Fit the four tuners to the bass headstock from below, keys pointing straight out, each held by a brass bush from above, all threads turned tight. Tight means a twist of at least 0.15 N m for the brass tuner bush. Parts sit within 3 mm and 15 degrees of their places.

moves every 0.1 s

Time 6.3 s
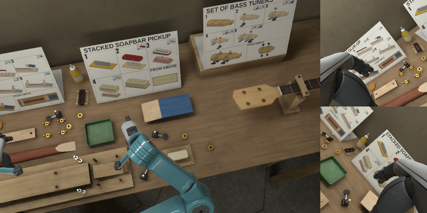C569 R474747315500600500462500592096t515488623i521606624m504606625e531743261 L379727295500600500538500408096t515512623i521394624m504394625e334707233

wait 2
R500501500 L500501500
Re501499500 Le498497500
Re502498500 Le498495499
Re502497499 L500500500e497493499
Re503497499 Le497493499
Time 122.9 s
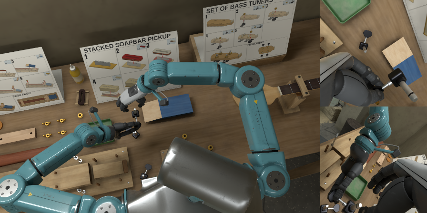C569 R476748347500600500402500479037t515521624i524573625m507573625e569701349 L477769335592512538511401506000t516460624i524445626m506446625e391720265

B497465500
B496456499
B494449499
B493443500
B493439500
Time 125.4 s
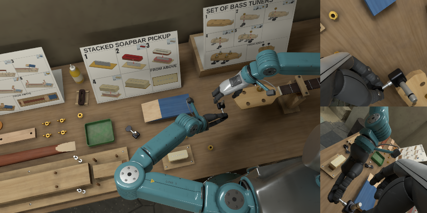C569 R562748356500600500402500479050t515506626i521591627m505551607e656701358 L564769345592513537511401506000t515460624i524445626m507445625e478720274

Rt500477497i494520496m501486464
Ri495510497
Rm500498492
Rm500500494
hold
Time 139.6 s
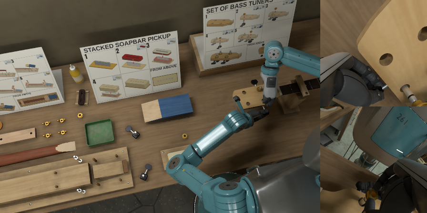C569 R610772366509600499494499400008t518530607i518562608m506544569e665724360 L612785355592509538508400505000t515461624i525446626m506445625e520777292

R500508500
R500510500
R500511500
R500511500
R500510500
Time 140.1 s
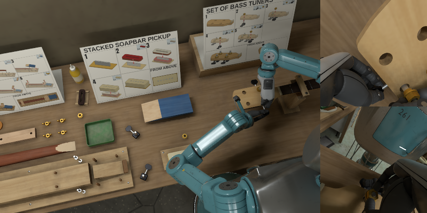C569 R610777366512599498494499400008t518530607i518562608m506544569e664726360 L612785355592509538508400505000t515461624i525446626m506445625e520777292

R500508500
R500506500
hold
hold
hold
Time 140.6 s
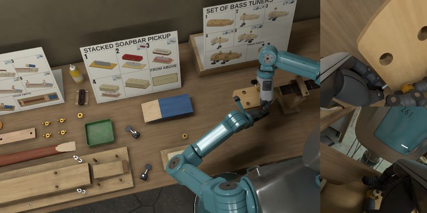C569 R610780366512599498494499400008t518530607i518562608m506544569e664728360 L612785355592510538508400505000t516461624i525446626m506445625e520777292

R500500500500507500500t499502498
R500500500500517500500e515499501
R500500501500533500500m500500501
R501500502500546500500
R501500502500552501500e552503494
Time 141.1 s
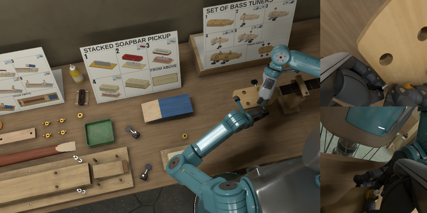C569 R610780367510599493444500417008t517530607i518562608m506544570e675729359 L612785355592509538508400505000t516461624i525446626m506445625e520777292

R502500502500553501500 Lt501485495i497510496
R502501502500553500500
R502501502500552500500e547494486
R502500502500549501500
R502500501500545501500
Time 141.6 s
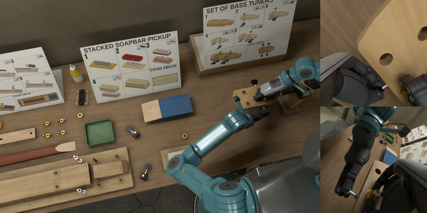C569 R611780367500599488400500496008t517530607i518562608m506544570e700727353 L612785355592509538508400505000t516461624i524446626m506446625e520777292

R503500501500542500500
R503501500500541500500
R503501499500541500500e509503494
R503501499500543500500
R503501499500546500500
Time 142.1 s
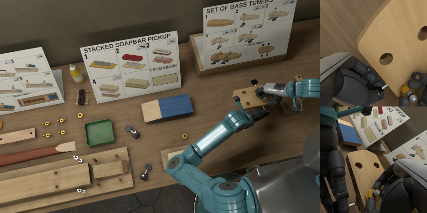C569 R611780367491599491425499567008t517530606i518562608m506544570e707726350 L612785355592509538508400505000t515461624i524446626m506445625e520777292

R502501499501548499500
R502501499501551499500
R502501499501550499500e460515515
R502501499500544499500
R501500499500530499500t500501500i500497499
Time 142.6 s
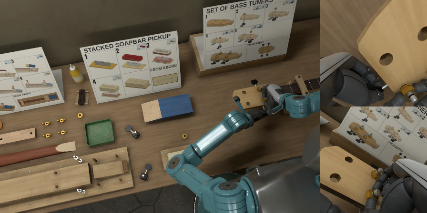C569 R612780367488599501499499600008t517530606i518562608m506544570e692734355 L612785355592510538508400505000t515461624i524446626m506445625e520777292

R501499499500514499500t499500500i500500499
Rt500499500i500501500
Rt500498500i500502500
Rt500497500i500503500
Rt500496500i500504500
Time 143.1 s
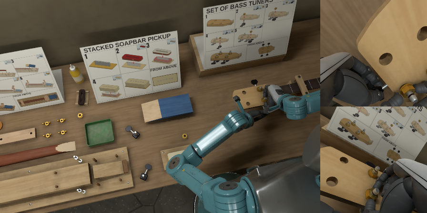C569 R612779367488599501506499600011t517528606i518565608m506544570e688735356 L612785355592509538508400505000t515461624i524446626m506445625e520777292

Rt500498500i500504500
Ri499502500m500500502
R499499501501490496500m500500503
R498498501502475490500m500500504
R498498501503460490500i500500499e521481498
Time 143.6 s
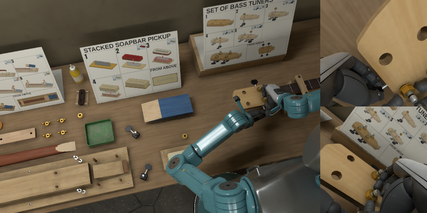C569 R612779367497600502482498598014t517526606i517568608m506544573e689733356 L612785355592509538508400505000t515461624i524446626m506445625e520777292

R499499501502450495500
R500500501500445499500
R500500500499445500500e536482486
R499499500499449501500e523478491
R498499501500455502500t501500500
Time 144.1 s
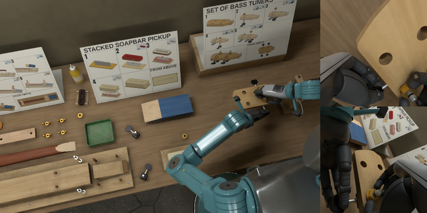C569 R612779367500600501409499542014t517526606i517568607m506544574e705723351 L612785355592509538508400505000t515461624i524446626m506445625e520777292

R499499502500460502500
R499499501499461501500
R499499501500460501500
R498500500500459501500e483519507
R498500499500454500500
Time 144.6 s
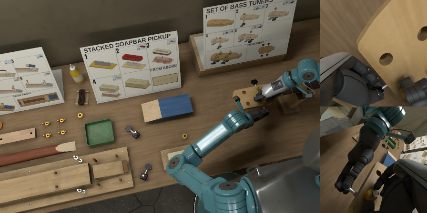C569 R611779367498600500404498471014t517526606i517568607m506544574e702724353 L612785355592510538508400505000t515461624i524446626m506445625e520777292

R499500498500448500500
R499500499500444500500
R499500499500444500500t500502500i500499500
R499501498500449500500t500505500i500495500
R499503498500456499500e456496506
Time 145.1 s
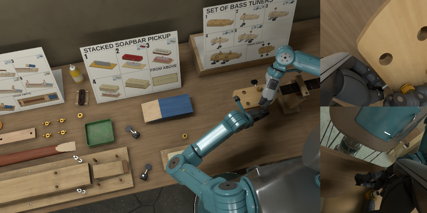C569 R610779366498600497469497405010t517529607i517565608m506544574e679729359 L612785355592510538508400505000t515461624i524446626m506445625e520777292

R500503500501473499500i500495500
R500501500501492499500t500497500i501495500
R501501500501509499500i501495500
R501500501501522499500i501495500
R501501502501537499500t500504498i500497498
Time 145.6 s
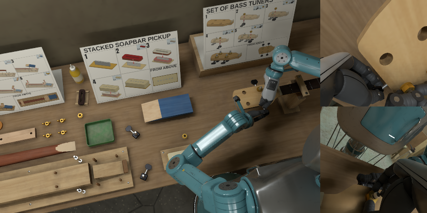C569 R610779366499600498463498407010t517527607i519560608m506544574e676728359 L612785355592509538508400505000t516461624i524446626m506446625e520777292

R501501502500550499500t501511496i501492495m500500497e547501491 Lm500504498
R502501503500557500500t501517493i502487492
R502501502500558500500t501514494i503486492m500500497
R502501501500553501500t501515493i503484491m500500497e541490485
R502501501500546501500m500500497
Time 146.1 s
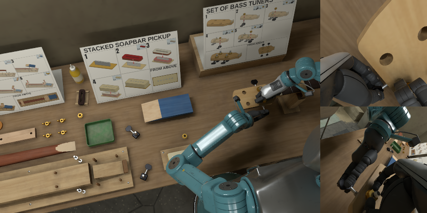C569 R611779367499600500402499478006t518531606i521561608m506544570e700726353 L612785355592510538508400505000t516460624i524445626m507445625e520777292

R502501500500543501500m500500497
R502501499500542500500m500500497e514497493
R502502499500541500500
R501502499500542500500m500500497
R501502499500546500500
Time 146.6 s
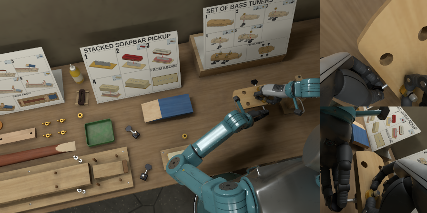C569 R611779367499600501414499552006t518532606i522561609m507544566e706725351 L612785355592510538508400505000t516460624i524445626m507445625e520777292

R501502499500550501500i499483489m500500497
R501502499501554500500
R501502499501556500500
R501501499501551500500i500483490m500501499e452515513
R501501499501542500500t501511495i500485491e457507510
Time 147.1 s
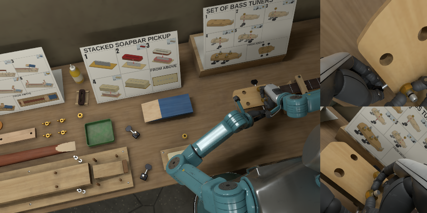C569 R612779367499600502490498599006t518532606i519561609m507544563e689734356 L612785355592510538508400505000t516460624i524445626m507445625e520777292

R501500499501526499500t500504498i500494497e471498507
R501500499500511499500t500499500i502500500m500499501
Ri500502500e496494502
R500500500t500497501i500502500
Rt500497500i500502500
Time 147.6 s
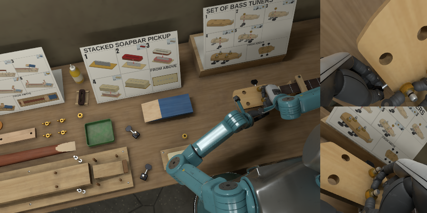C569 R612779367500600502506498600008t518530606i521563609m507544564e681732358 L612785355592509538508400505000t516460624i524445626m507445625e520777292

Rt499494501i499506500m500500501
Rt499497500i498506499m500500505
Ri498504499m500500506
Ri498500499m500500506
R499500500i498499500m500500506
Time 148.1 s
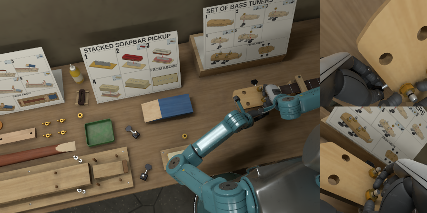C569 R612779367500600502506498600015t517526607i519568608m507543570e681732358 L612785355592509538508400505000t516460624i524445626m507445625e520777292

Ri498499500
hold
hold
R500499501500485500500m500500501
R500499501500468500500
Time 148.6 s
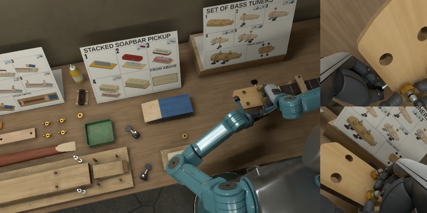C569 R611779367500600502492498600014t517527606i517568608m507543574e683732358 L612785355592509538508400505000t516460624i524445626m507445625e520777292

R501499501500456500500
R499500501500450501500e547485486
R499500501500447501500
R499499500500447501500
R500500501500452501500e520481492
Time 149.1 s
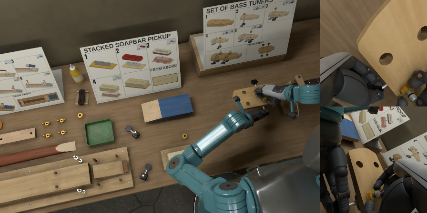C569 R611779367499600501416499555014t517527606i517568608m507543574e704725352 L613785355592510538508400505000t516460624i524445626m507445625e520777292

R499499502499457501500
R499499502499460501500
R499499501500461501500
R499500501500461501500e489510505
R498500500500457501500e482523507
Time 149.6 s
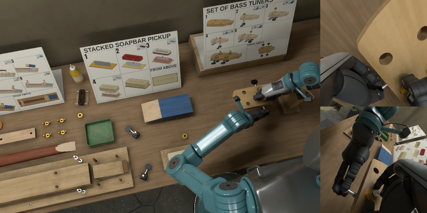C569 R611779368498600500401498485014t517527606i517568608m507543574e703721352 L612785355592510538508400505000t516460624i524445626m507445625e520777292

R498500499500451500500
R499500499500448500500
R499499499500447500500
R499500498500446500500
R499500498500446500500i500499500e448494510
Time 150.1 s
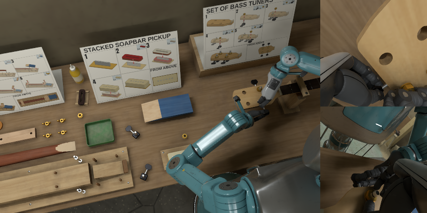C569 R610779367498600497455497411014t517527606i517568608m507543574e683729358 L613785355592510538508400505000t516460624i524445626m507445625e520777292

R499501499501450499500t500505500i500495500
R500502500501457499500e458492503
R500503500501472499500i501495500
Rt500501500i501495500
R500501500501506499500t499496500i501495500
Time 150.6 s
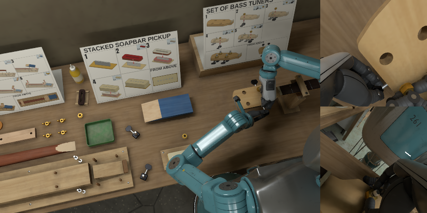C569 R610779366499600497504497400007t518531607i518562608m507543574e666726360 L613785355592510538508400505000t516460624i524445626m507445625e520777292

R501501501501519499500t499497499i500499499 Lt500486495m499506498
R501501502500533499500t501505497i501495497m500500498
R501501502500545500500t501512495i502490493m500500497e544502496
R501501502500552500500t502515494i503486492m500500497
R501501501500554500500t501514494m500500497
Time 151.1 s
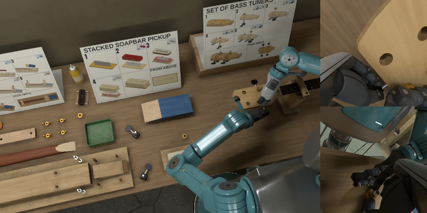C569 R610780367499600499437498422007t518530606i521562608m507543571e683727359 L612785355592510538508400505000t515460624i524445626m506445625e520777292

R502501501500555500500t501515493i502484491m500500497e550495486
R503501500500555500500m500500497
R502502500500551501500m500500497
R502502500500545501500
R502501499499541501500m500500497
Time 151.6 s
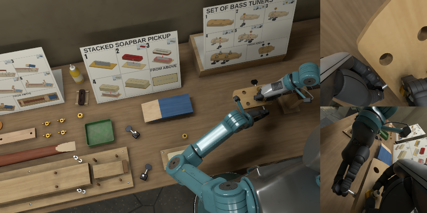C569 R611780368499600501400499501006t519532606i518562608m507543567e703723352 L612785355592510538508400505000t515460624i524445626m506445626e520777292

R501502499499540500500
R501502498500540500500m500500497
R501502498500542500500
R501502499500548501500
R501502499501552500500m500501499
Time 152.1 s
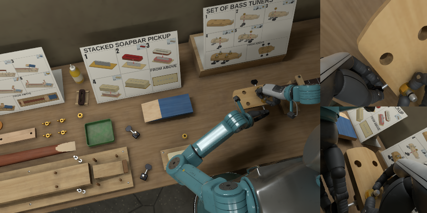C569 R612780367499600501431499572006t519532606i518562608m507544564e704725352 L612785355592510538508400505000t515460624i524445626m506445626e520777292

R500502499501554500500
R500502499501553500500e453515515
R500501498501547500500
R500501499501537499500t499509496i502489494e461505509
R500500499501521499500t500502499i501497499
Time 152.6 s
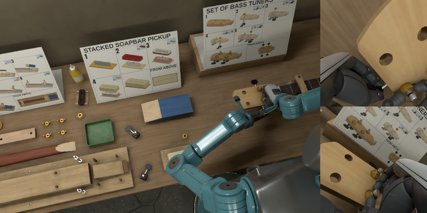C569 R612779367500600502503498600006t519532606i518562608m507544563e683731358 L612785355592509538508400505000t515460624i524445626m506445626e520777292

Rt500499500i500501500
R500500500500501500500t500498500i500502500
Rt500497500i499502500
Rt500497500i500502500
Rt499495500i499505499m500499503
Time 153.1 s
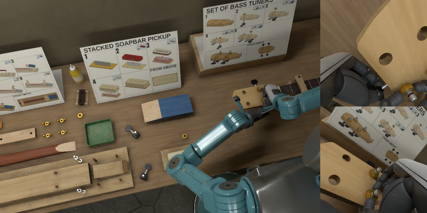C569 R612779367500600502506498600011t519529606i518564609m507544563e681731358 L612785355592509538508400505000t515460624i524446626m506445626e520777292

Rt499497500i500504499m500500506
R500500500500499500500m500499507
R500499500500487500500t499500501m500500506
R500499501500472500500m500500505
R500499501500459500500e542485492
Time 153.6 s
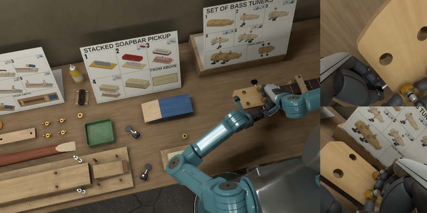C569 R612779367500600502479498598014t517526607i517567607m507544572e687730357 L613785355592509538508400505000t515460624i524446626m506445626e520777292

R499500501500451501500m500500502
R498501501500447500500
R499500500499447500500m500500501
R500499500499451501500e522480491
R499498501499457502500
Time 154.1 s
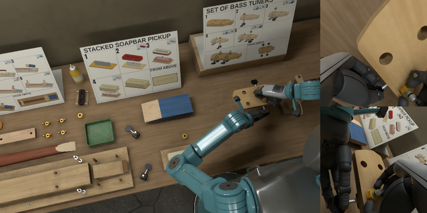C569 R611779367500600501410499543015t517526607i517568608m507544574e705722352 L613785355592509538508400505000t515460624i524446626m506445626e520777292

R498499502500461502500
R499500502500462501500
R499499501500462500500
R498499500500459500500e483520507
R498500499500453501500
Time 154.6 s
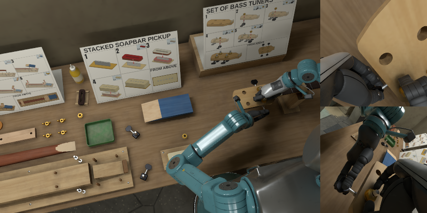C569 R611779367499600500404499473015t517526607i517568608m507544574e702722353 L612785355592510538508400505000t515460624i524446626m506445626e520777292

R499501499499449501500
R499500499500447500500
R498500498500446500500
R499499498500447500500e448498511
R500501499501450499500t500505500i500495500e450491508
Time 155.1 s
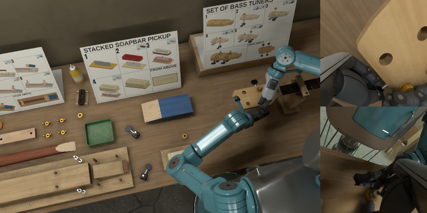C569 R610779367498600497467497406015t517526607i517568608m507544574e679727359 L612785355592510538508400505000t515460624i524446626m506445626e520777292

R500502500501456499500
R500503500501468499500i500495500
Ri500495500
R500501501501503499500t499496500i500495500
R500501501501517499500t499498499i500498499e513498501
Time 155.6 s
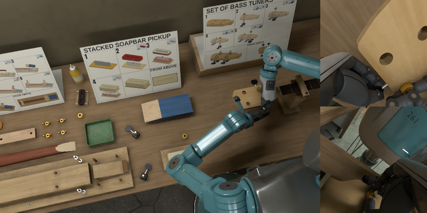C569 R610780366500600497497497400008t518530607i518561608m507544574e668726360 L612785355592509538508400505000t515460624i524446626m506445626e520777292

R501501501501530499500t500505496i501494496m500500498
R501501502500542500500t501513494i502490494m500500497
R501501502500550500500t502515494i503488493m500500497e549501493
R502501502500554500500t502515494i503485493m500500497
R502501501500555500500t501515493m500500497
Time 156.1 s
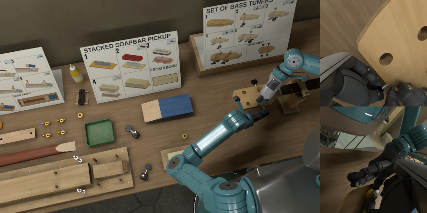C569 R610780367499600499425498434007t518531606i520562608m507544570e688726358 L612785355592510538508400505000t515460624i524446626m506445626e520777292

R502501500500554500500i501485492m500500497e545490486
R502502500500551500500m500500497
R502502500500546501500
R502501500500541501500m500500497
R502502499499538501500
